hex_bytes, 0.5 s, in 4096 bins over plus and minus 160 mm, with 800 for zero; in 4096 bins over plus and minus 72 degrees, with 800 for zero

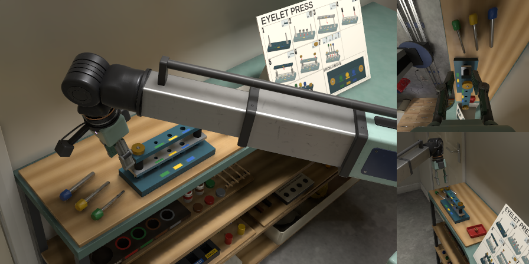R -117 698 705, 18 97 18, -70 0 71, 38. Camera 842, 5 66 75, 100 -7 0

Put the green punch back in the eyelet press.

B627A791D7855FC7179A3
